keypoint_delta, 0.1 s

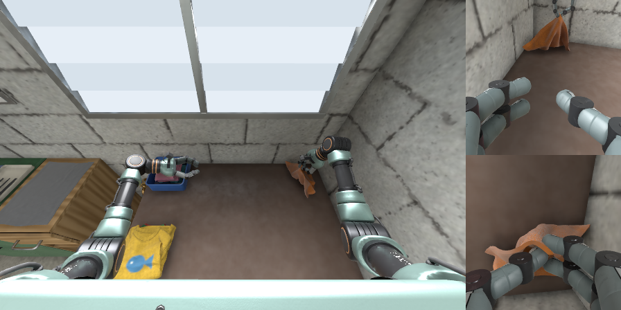R 358 648 460, -12 96 26, -16 -28 95, 0, tips 0 -4 141, 12 7 144, -12 6 144. L -171 587 412, 92 34 20, 21 0 -98, 24, tips 0 21 146, 12 -20 146, -12 -20 147. Base. Head 0 50. Camera 858, 0 77 64, 100 0 0

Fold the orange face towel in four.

R473485506493500499493500499t500519488i500482490m500481490 L500500500500500504502500495t500500500i500500500m500501499 B500500500 E500500
